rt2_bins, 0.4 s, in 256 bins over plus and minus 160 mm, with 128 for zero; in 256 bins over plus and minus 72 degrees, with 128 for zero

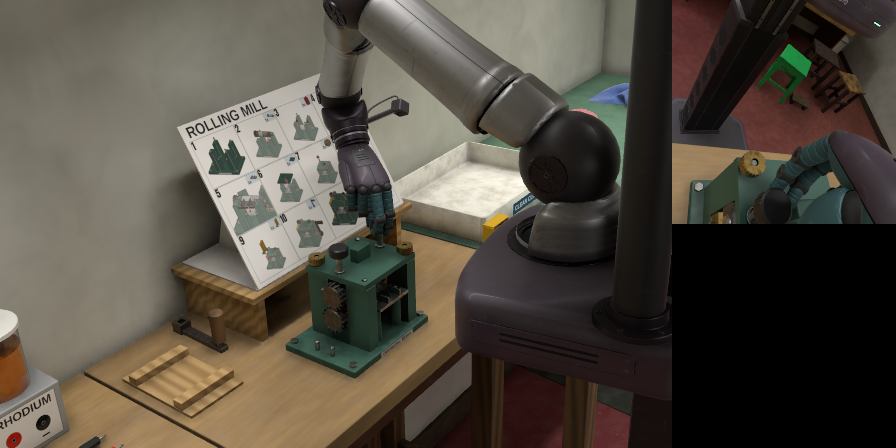R 439 -206 183, 0 0 -100, -75 66 0, 22, tips 12 28 124, 23 67 126, 6 63 124, -10 43 56, -22 42 51. Camera -195 950 798, 48 -77 -42, -86 -50 -6

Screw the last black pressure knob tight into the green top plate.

0 128 127 128 128 128 128 159 121 110 131 129 142 130 128 139 129 128 128 129 128 128 128
